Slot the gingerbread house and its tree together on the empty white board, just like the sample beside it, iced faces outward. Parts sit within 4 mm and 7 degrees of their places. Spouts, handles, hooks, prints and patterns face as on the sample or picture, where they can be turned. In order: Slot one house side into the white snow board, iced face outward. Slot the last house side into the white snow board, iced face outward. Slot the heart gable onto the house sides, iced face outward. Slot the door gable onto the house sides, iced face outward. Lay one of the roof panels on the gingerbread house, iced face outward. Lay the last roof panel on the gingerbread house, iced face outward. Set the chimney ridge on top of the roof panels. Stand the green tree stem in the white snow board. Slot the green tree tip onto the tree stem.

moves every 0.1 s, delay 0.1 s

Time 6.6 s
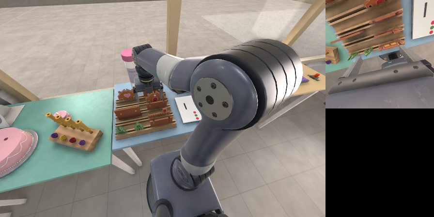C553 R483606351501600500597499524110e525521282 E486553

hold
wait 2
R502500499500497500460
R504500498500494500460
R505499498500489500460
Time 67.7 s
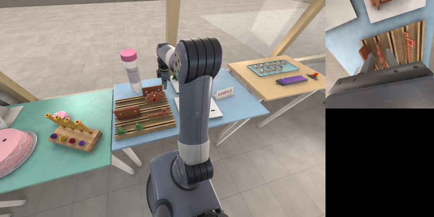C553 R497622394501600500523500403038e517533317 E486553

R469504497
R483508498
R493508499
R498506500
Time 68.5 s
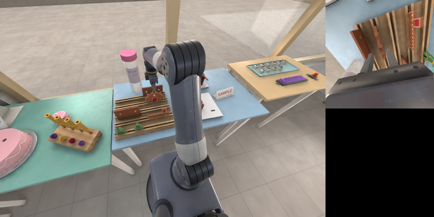C553 R485625393500600500524500403038e513535319 E486553

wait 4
R502503498500500500484
R502507497
R501514497
R500520499
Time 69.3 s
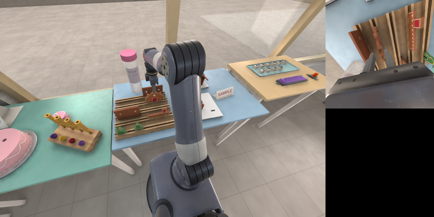C553 R485630392500600500524500403022e513535320 E486553

R501525499
R501528499
R501527499
R500524500
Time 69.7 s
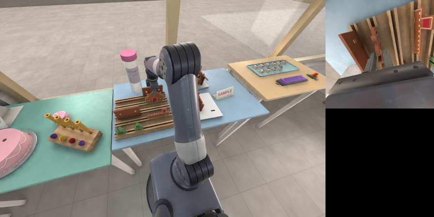C553 R485640392500600500524500403022e511538324 E486553

R501517500
R501509499
hold
hold
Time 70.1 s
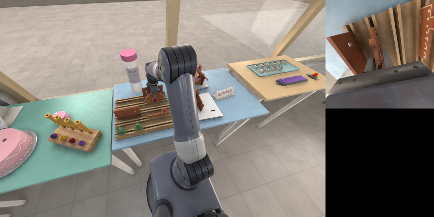C553 R485646392500600500524500403022e510540326 E486553

R500499500500499500484
hold
R501499499500500500500
R501499499
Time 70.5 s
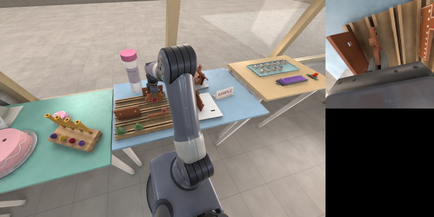C553 R485646392501600500525500403008e510540326 E486553

hold
R501499500500500500497
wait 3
R500493499
R501485499
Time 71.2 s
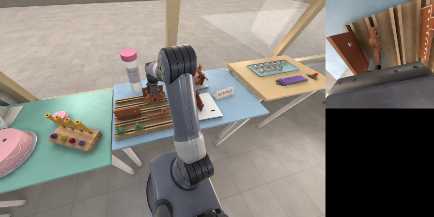C553 R485645392501600500525500403008e510540326 E486553

R502472498
R505462497
R513455495
R522455493
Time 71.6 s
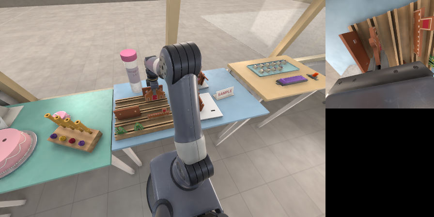C553 R486632392501600500525500403008e514535319 E486553

R533458490500501500500
R540464488
R547475486
R551486485500501500500
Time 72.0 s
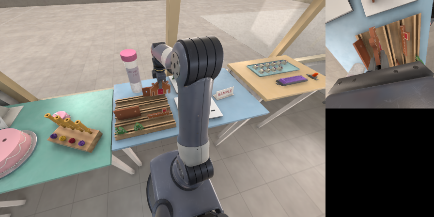C553 R504615387500600500524500403008e522528309 E486553

R555493485
R555498484500501499500
R555500484
R554500484499501500500
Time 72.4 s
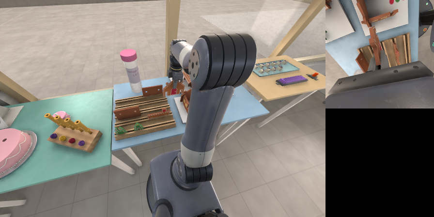C553 R524613381500600500522500403008e529525301 E486553

R555499485500501500500
R554500485500501499500
R548504486500501499500
R540508489
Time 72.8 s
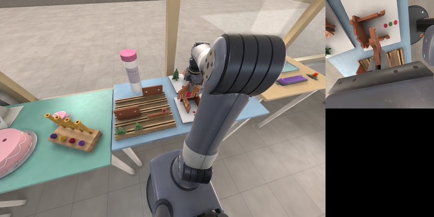C553 R550614374500600500521500402008e535524297 E486553

R526514493
R514518496
R505514498
R501507499
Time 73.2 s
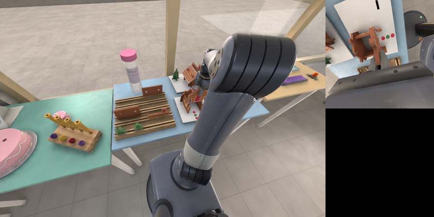C553 R557620372500600500521500402008e537524298 E486553

hold
R500499500500501500500
R500499500
hold
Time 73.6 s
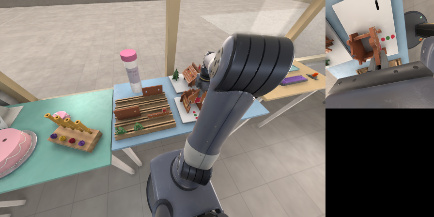C553 R557621372500600500520500402008e537524299 E486553

hold
hold
R499500500
hold
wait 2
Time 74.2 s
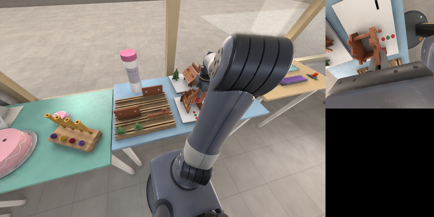C553 R557621372500600500520500402008e537524299 E486553

R500500500
R500502500
R500504500500499500500
R500504500
R500504499
R500505499
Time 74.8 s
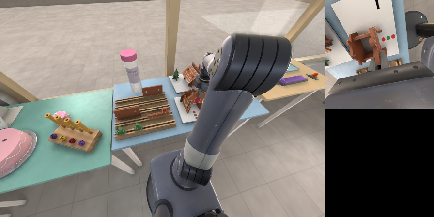C553 R557623372500600500521500402008e537525300 E486553

R500506499
R500506500
R500505500
R500505500
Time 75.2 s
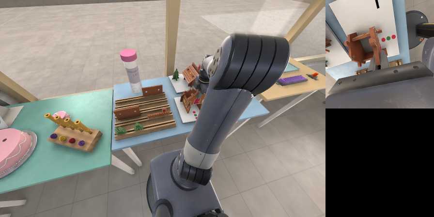C553 R557626372500600500521500402008e537525301 E486553

R500505499
R501506499
R500506499
R500506499
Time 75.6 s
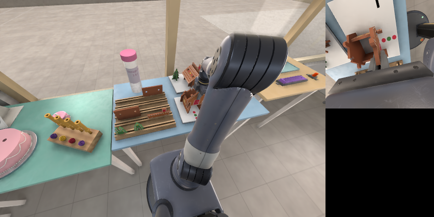C553 R557628372501600500521500402008e538526302 E486553

R500506499
R500506499
R500506500
R500506500
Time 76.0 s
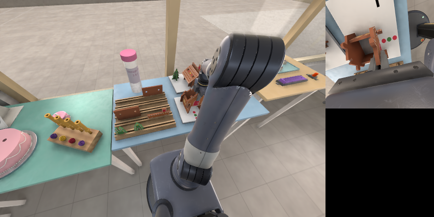C553 R557631372501600500521500402008e538526303 E486553

R500505499
R500505499
R500506499
R500506500
